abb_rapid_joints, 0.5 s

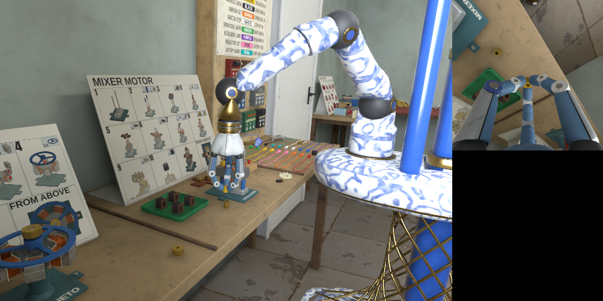R joints -74 48 -29 85 27 54 -75, 369 439 103, 1 1 -100, -37 93 0, 9, tips 0 -12 146, 10 5 146, -12 7 146. Torso joints 555. Base. Camera -37 1170 412, 47 -85 -25, -87 -49 3
MoveAbsJ [-74.0,47.7,-29.5,85.2,26.9,53.6,-75.3], vmax, fine, tool0;
g_MoveTo 8.9;
Set_thumb [0.0,-11.8,146.1];
Set_index [10.4,5.2,146.5];
Set_middle [-12.0,7.0,146.3];
Set_torso [554.5];
Set_base [0.0,0.0,0.0];

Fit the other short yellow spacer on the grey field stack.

MoveAbsJ [-73.4,33.9,-37.3,98.7,24.1,55.5,-67.3], vmax, fine, tool0;
g_MoveTo 0.0;
Set_thumb [0.0,-3.3,141.6];
Set_index [-1.0,0.7,140.5];
Set_middle [-0.8,0.5,139.8];
Set_base [0.0,0.1,0.0];
